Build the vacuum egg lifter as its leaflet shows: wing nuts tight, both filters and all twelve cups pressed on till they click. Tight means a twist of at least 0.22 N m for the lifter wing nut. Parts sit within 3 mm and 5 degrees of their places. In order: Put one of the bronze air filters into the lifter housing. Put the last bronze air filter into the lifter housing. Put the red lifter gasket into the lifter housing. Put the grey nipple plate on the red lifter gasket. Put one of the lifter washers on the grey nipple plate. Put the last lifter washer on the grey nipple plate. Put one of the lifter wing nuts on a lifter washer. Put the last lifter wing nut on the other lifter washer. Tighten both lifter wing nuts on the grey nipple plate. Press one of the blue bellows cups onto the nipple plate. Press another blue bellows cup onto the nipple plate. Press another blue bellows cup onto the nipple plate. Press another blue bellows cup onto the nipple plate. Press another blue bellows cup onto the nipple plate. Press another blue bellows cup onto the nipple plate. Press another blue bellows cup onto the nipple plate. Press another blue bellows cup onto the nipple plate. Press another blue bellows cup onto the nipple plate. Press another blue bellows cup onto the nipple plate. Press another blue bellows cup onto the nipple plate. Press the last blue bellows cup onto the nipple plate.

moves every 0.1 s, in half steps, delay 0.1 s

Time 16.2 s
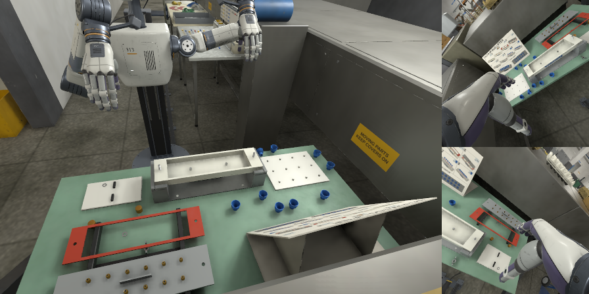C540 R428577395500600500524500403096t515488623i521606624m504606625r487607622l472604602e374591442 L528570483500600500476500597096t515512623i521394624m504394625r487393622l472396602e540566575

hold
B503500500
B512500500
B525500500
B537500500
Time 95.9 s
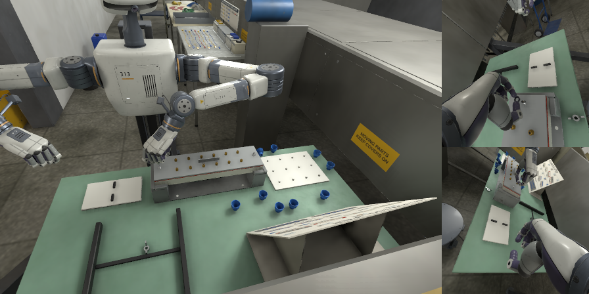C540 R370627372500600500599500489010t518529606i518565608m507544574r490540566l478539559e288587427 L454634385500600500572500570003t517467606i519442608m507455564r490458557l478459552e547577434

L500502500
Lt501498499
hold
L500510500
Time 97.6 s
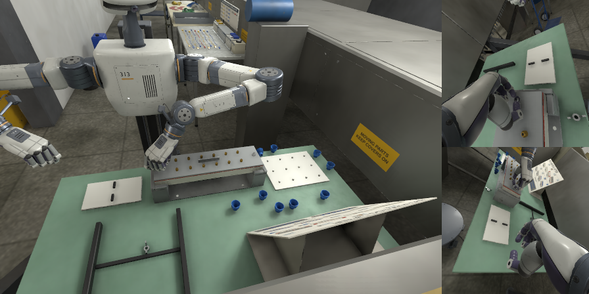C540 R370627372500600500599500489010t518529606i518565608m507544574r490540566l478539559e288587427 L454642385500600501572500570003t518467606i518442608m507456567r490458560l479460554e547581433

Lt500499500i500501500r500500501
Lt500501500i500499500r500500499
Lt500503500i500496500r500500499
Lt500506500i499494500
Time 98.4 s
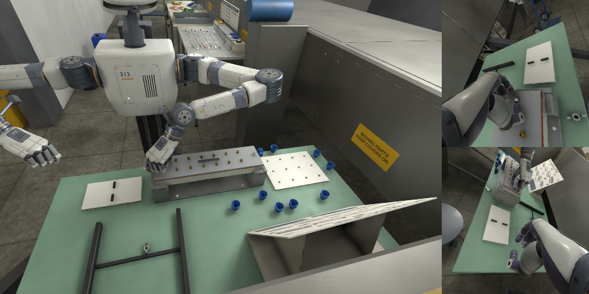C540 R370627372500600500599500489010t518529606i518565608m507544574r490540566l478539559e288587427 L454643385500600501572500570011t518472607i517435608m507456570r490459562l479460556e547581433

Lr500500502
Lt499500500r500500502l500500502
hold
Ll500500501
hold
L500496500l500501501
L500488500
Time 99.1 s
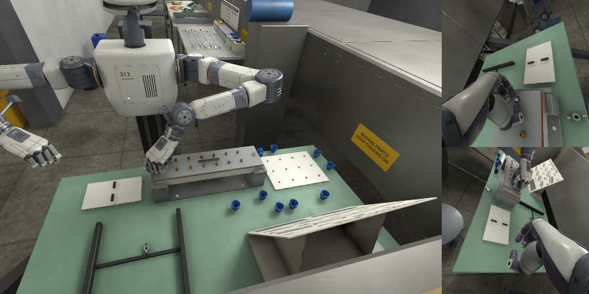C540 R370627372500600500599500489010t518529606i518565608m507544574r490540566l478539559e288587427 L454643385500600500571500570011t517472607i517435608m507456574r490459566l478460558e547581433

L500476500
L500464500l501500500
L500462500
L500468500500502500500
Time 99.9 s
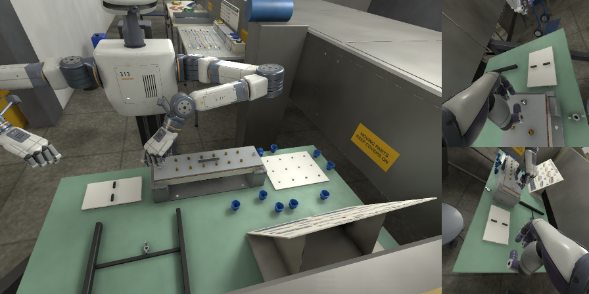C540 R370627372500600500599500489010t518529606i518565608m507544574r490540566l478539559e288587427 L454635385500600501572500569011t517472607i517435608m507456574r490459566l479461559e548577434

hold
Lt501503504i500496506m499500504
Lt501513513i500484515m499496521
Lt501525517i502470516m498474543
Lt499533512i503469509m499449544
Lt499526504i506478501m499445527
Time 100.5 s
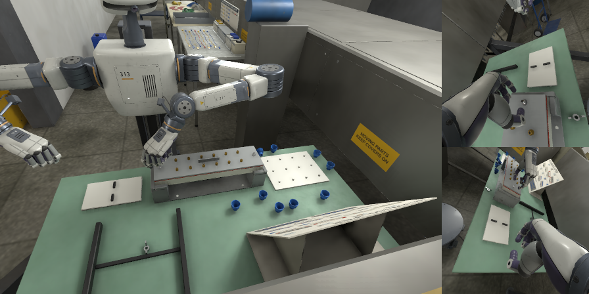C540 R370627372500600500599500489010t518529606i518565608m507544574r490540566l478539559e288587427 L454634385500600501572500569026t518480616i517423620m506455589r490459566l479461559e547577434

Lt497514499i505491499m502462507
Lt498506498i503496499m502483500
hold
Lt499495501i500504501m501504500
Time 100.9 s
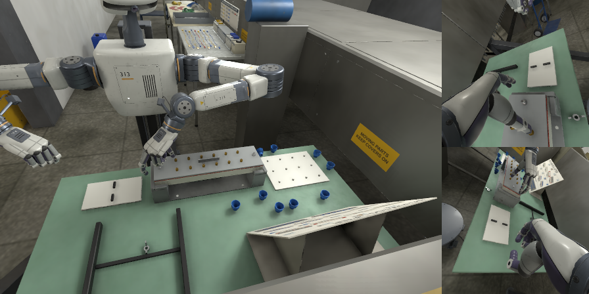C540 R370627372500600500599500489010t518529606i518565608m507544574r490540566l478539559e288587427 L454634385500600501572500569096t516511624i523395624m506395625r490459566l479461559e547577434

L499492494500502500500t500484501i500516501m500512500
L500482484500504500500t500484501m500512500e497488497
L500488457500514500500t500488500i500511500m500512500e488492484
L499502426500526500500t500488500i500511500m500512500e478506468
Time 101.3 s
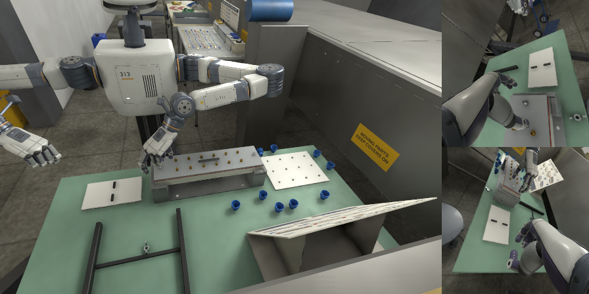C540 R370627372500600500599500489010t518529606i518565608m507544574r490540566l478539559e288587427 L454634384500600501573500569082t515501625i523406626m506403625r490459566l479461559e547576434

L499518400500534500500t500486500i500512500m500512500e466520453
L498520385500538500500t500487500i500511500m500512500
L497520384498540500500t500490500i500512500m500512500
L497518382498540500500t500491500i500511500m500512500
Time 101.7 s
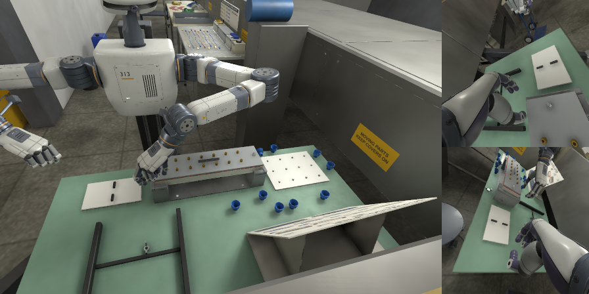C540 R370627372500600500599500489010t518529606i518565608m507544574r490540566l478539559e288587427 L454634369500600501584499555051t515485625i523420625m506418625r490459566l479461559e541579425

L499520383498540500500t500500499i500501500m500501500
L499520381498540500500t500490498i500505499m500505499r500500498l500500499
L499530391498536500500t500499500i500502500m500502500r499500500l500500501e398536434
L498540404498532499500t501489498i500508499m500508498r500500499l500500499e389530438
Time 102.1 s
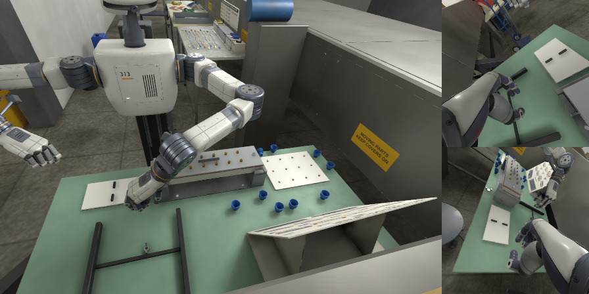C540 R370627372500600500599500489010t518529606i518565608m507544574r490540566l478539559e288587427 L453638343500600501596500527033t515476624i523429625m506428625r490459566l479461559e526589412

L500556424498526499500t500501501i500501500m500502500r500500501l500500501e394532453
L500574447498518499500t500494499i500503499m500504499r500500499l500500499e410540468
L503576469498510499500t499504501i500498500m500499501r500500501l500500501e436538480
L503564485i500498501e463530492
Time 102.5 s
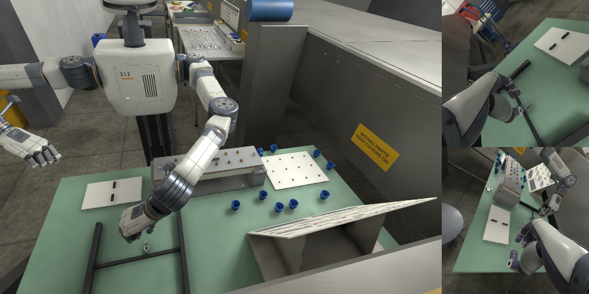C540 R370627372500600500599500489010t518529606i518565608m507544574r490540566l478539559e288587427 L453649328500600501600500508021t515471624i523435625m506433624r490459566l479461559e505596402

L503540495
hold
hold
hold
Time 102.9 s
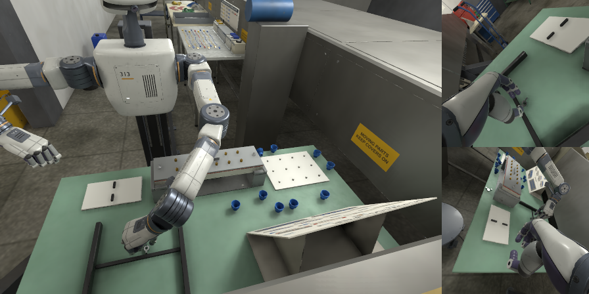C540 R370627372500600500599500489010t518529606i518565608m507544574r490540566l478539559e288587427 L453658326500600500600500506025t515473624i523432626m506433625r490459566l479461560e500600401

hold
L500510500500502500500
L500520500
L500532498500502500500
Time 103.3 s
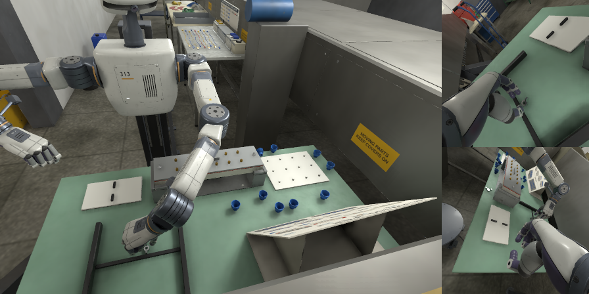C540 R370627372500600500599500489010t518529606i518565608m507544574r490540566l478539559e288587427 L453659326500600500600500506026t515473624i523432626m506433625r490459566l479461560e500601401

L501534498500502500500
L500532500
L500526500
L500516500
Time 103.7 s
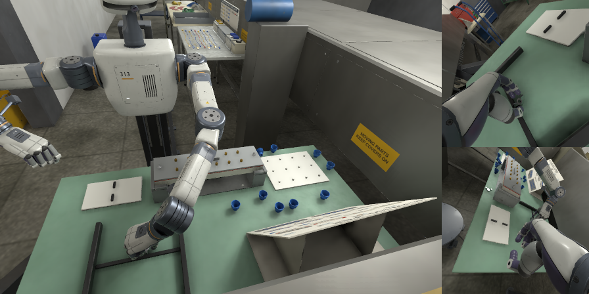C540 R370627372500600500599500489010t518529606i518565608m507544574r490540566l478539559e288587427 L453665326500600500600500505026t515473624i523432626m506433625r490459566l479461560e497604400

hold
hold
Lt500496500i500506499m500505500
hold
Lt500496500i500506500m500505500
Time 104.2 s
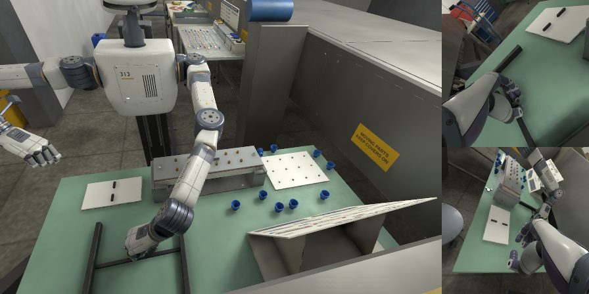C540 R370627372500600500599500489010t518529606i518565608m507544574r490540566l478539559e288587427 L453667326500600500600500505024t515473624i523434626m506434625r490459566l479461560e496605400

Lt500496500i500504500m500505500
Li500504500m500505500
Lt500497500i500505500m500505500
Lt500496500i500505500m500505500
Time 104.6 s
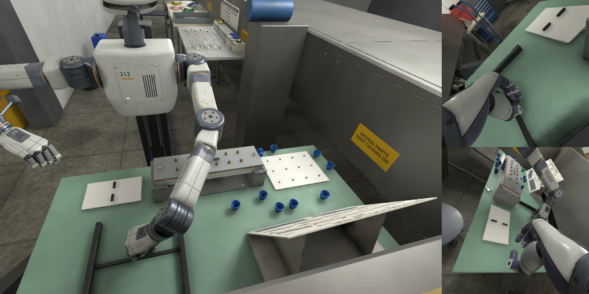C540 R370627372500600500599500489010t518529606i518565608m507544574r490540566l478539559e288587427 L453667326500600500600500505012t515468624i523441625m506441625r490459566l479461560e496605401

Lt500501500i500499500m500505500
Lt500497499i500502499m500501499r500500499
Lt501492497i499503498m500502498r500500498l500500498
Lt501490497i499504499r500500497l501500497
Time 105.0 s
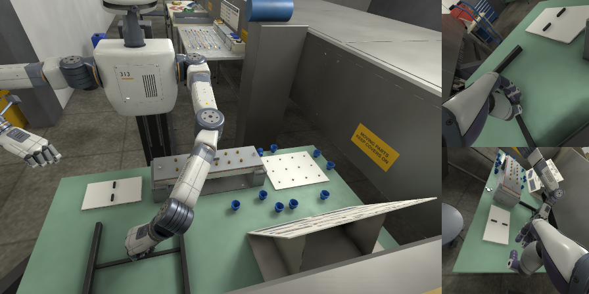C540 R370627372500600500599500489010t518529606i518565608m507544574r490540566l478539559e288587427 L453667326500600500600500505010t515468625i524442625m506444626r490459566l479461560e496605401

Lt501493498r500500497
Lr500500497l501499497
Lr500500497
Lt500493498r500500497l500500498
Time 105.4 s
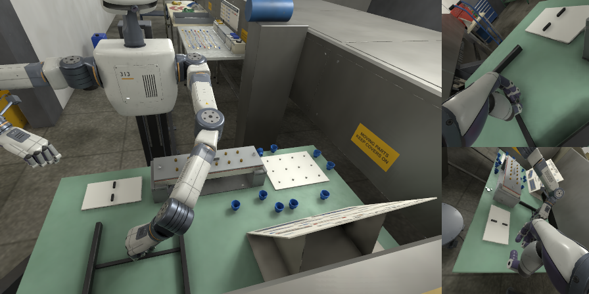C540 R370627372500600500599500489010t518529606i518565608m507544574r490540566l478539559e288587427 L453667326500600500600500505008t515466624i524442626m507443625r490460563l479461557e496605401

Li499505498m499503498r500500497l500500498
L500492500l500500498
L502478500t501492498r500499497l500499498
L510454506m500503499l500499498
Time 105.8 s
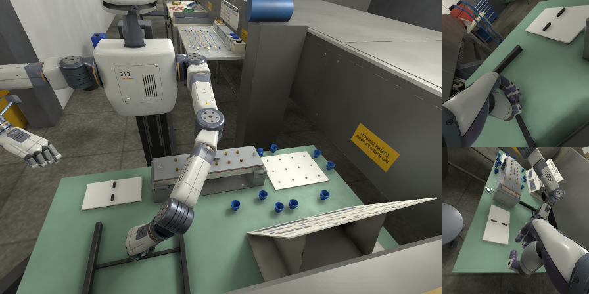C540 R370627372500600500599500489010t518529606i518565608m507544574r490540566l478539559e288587427 L453667326500600500600500505008t515466624i523443625m506444625r490460559l479460554e496605401

L521430518500502500500
L539420536500504500500r499499499l500499499e588458522
L560432556500506502500t501491497r499499499l500499499e605462535
L577450572500508502500t501490497i499506498m500504498e614472549
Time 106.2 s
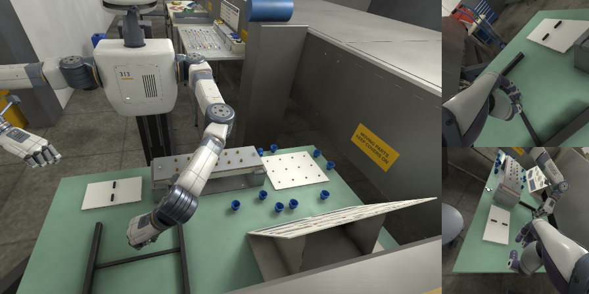C540 R370627372500600500599500489010t518529606i518565608m507544574r490540566l478539559e288587427 L457655329501600500600499503008t515466624i523443625m506444625r490459557l478459552e507599403

L584466579500510502500r500499499
L587474582502510500500
L589476580502510500500
L589476580502510501500e583486573
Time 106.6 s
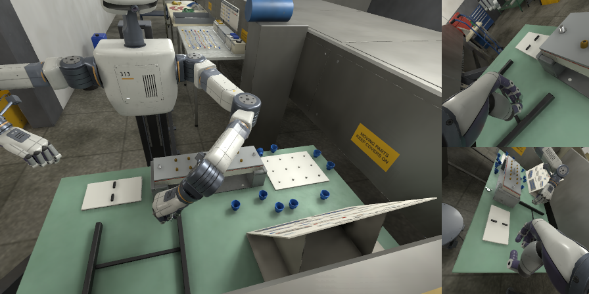C540 R370627372500600500599500489010t518529606i518565608m507544574r490540566l478539559e288587427 L473647344500600499600500498007t515466624i524443625m506444625r490457556l478458551e529595414

L589476582502510501500
L589476582502510500500
L589476582502510500500
L587476580502510500500
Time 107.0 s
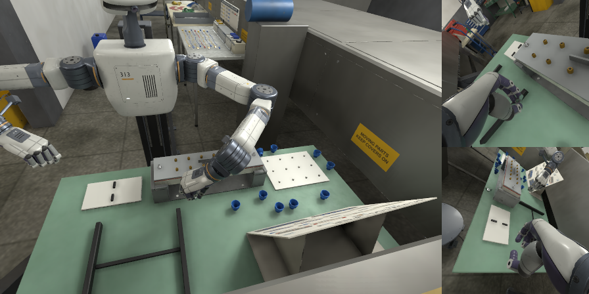C540 R370627372500600500599500489010t518529606i518565608m507544574r490540566l478539559e288588427 L490642360500600499600500491007t515466624i524443625m506444625r490457556l478458551e544593429

L589476582502510501500e550486581
L589476582502510501500e544486582
L589476582500510500500e540484583
Re500502500 L587478580500510500500
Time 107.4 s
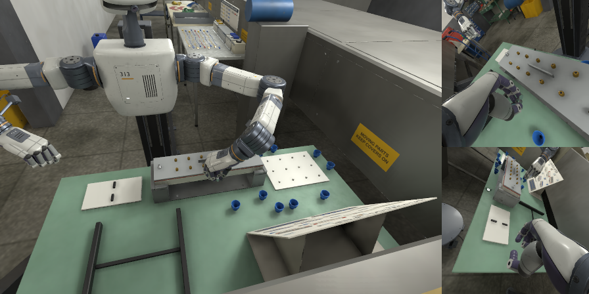C540 R370627372500600500599500489010t518529606i518565608m507544574r490540566l478539559e288587427 L507637376500600500599500485007t515466624i524443625m506444625r490457556l478458551e554591445

L589476580502510500500
L589474580502510500500
L589476580502510500500
L586476578502510500500
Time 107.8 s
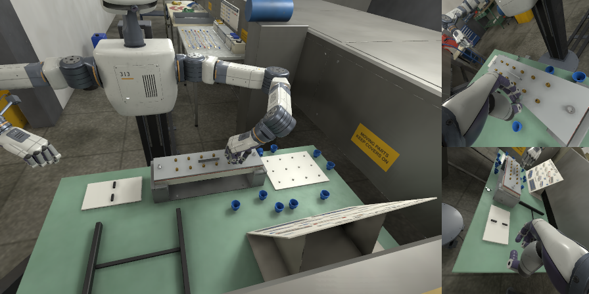C540 R370627372500600500599500489010t518529606i518565608m507544574r490540566l478539559e288587427 L522633390500600499598500479007t515466624i524443625m506444625r490457556l478458551e560588462

L581478573502510500500
L562492555
L534514529
L512524509500502500500
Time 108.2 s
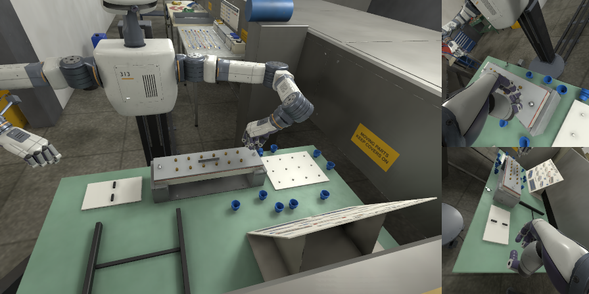C540 R370627372500600500599500489010t518529606i518565608m507544574r490540566l478539559e288587427 L540628406500600500596500473007t515466624i524443625m506444625r490457556l478458551e562588475

hold
hold
hold
L496508501
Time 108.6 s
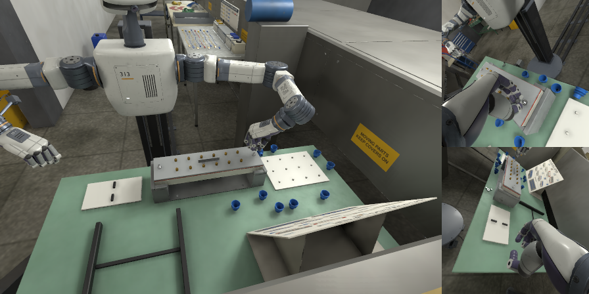C540 R370627372500600500599500489010t518529606i518565608m507544574r490540566l478539559e288587427 L541631407500600500596500472007t515466624i524443625m506444625r490457556l478458551e562588476

L494516501
L497520503
L498516500
L500514500
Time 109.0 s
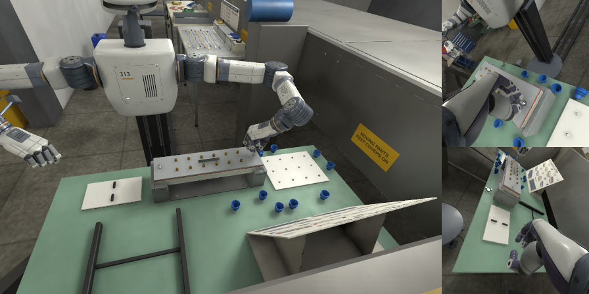C540 R370627372500600500599500489010t518529606i518565608m507544574r490540566l478539559e288587427 L541634407500600500596500472007t515466624i524443625m506444625r490457556l478458551e562589477

L500512500
hold
hold
hold
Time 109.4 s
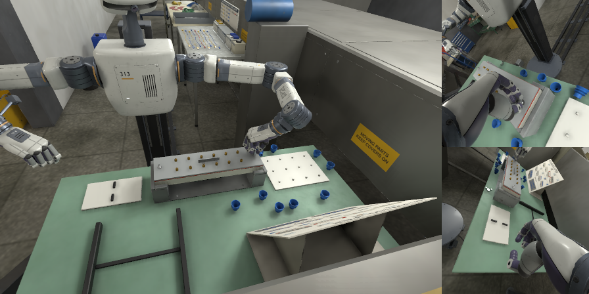C540 R370627372500600500599500489010t518529606i518565608m507544574r490540566l478539559e288587427 L541636407500600500596500472007t515466624i524443625m506444625r490457556l478458551e562589477

L500506500
L500510500t501493498i499505498m500503499
Lt500498500i500502500m500501500
Lt500501500i500499500m500499500
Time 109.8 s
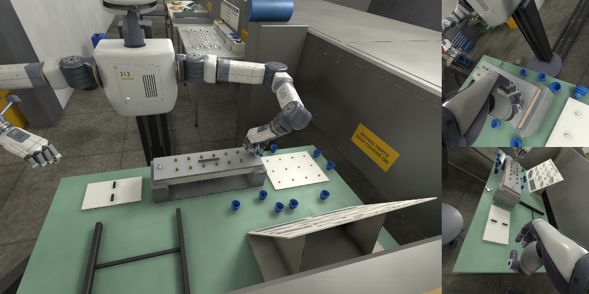C540 R370627372500600500599500489010t518529606i518565608m507544574r490540566l478539559e288587427 L541637407500600500596500472008t515466624i524443625m506444625r490457556l478458551e562590477

L500502500t500503500i500496500m500497500
Lt500504500i500494500m500495500
Lt500507500i500492500m500491500r500500503l500502504
Lt500503500m500493500r500501504l500501503
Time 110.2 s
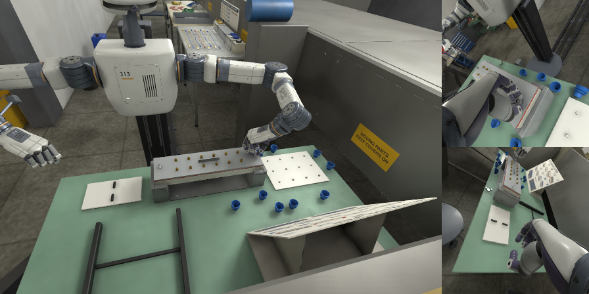C540 R370627372500600500599500489010t518529606i518565608m507544574r490540566l478539559e288587427 L541637407500600500596500472014t514469624i524439625m506441625r490457556l478458551e562590477

Lr500502507l501502506
Lt501500500r500501504l501500503
Lr500499503l500500503
Lr500500502l500500502
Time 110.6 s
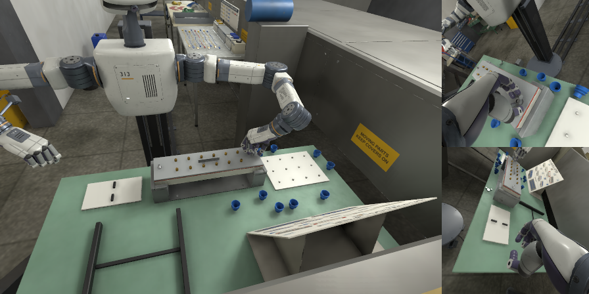C540 R370627372500600500599500489010t518529606i518565608m507544574r490540566l478539559e288587427 L541637407500600500596500472024t515473624i524434625m506434625r490459563l478460557e562590477

Lr500500502l500501503
Ll500500501
Lr500501501l501500501
L500492500r500501501
L500480500
L500460500r500500501
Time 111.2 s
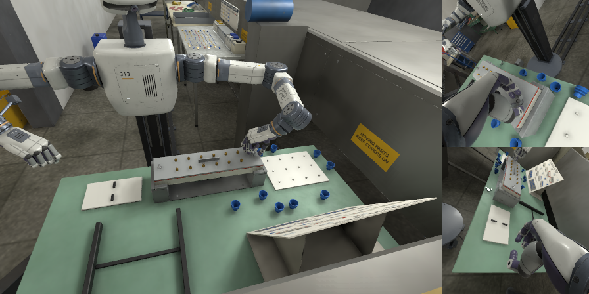C540 R370627372500600500599500489010t518529606i518565608m507544574r490540566l478539559e288587427 L541636407500600500596500472024t515473624i524434625m506434625r490460565l479461559e562590477

L498438500
L500432498
L500446500
L500466500
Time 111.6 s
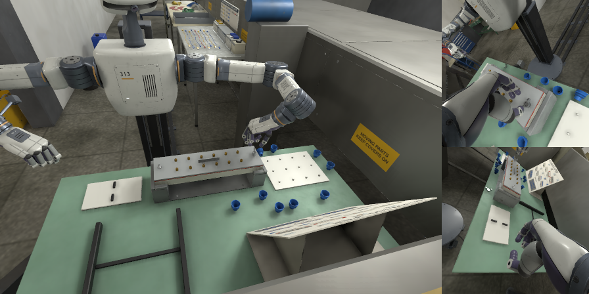C540 R370627372500600500599500489010t518529606i518565608m507544574r490540566l478539559e288587427 L540625407500600499596500472024t515473624i524434625m506434625r490460566l479461560e562588476

hold
hold
hold
B499500500
B490500500
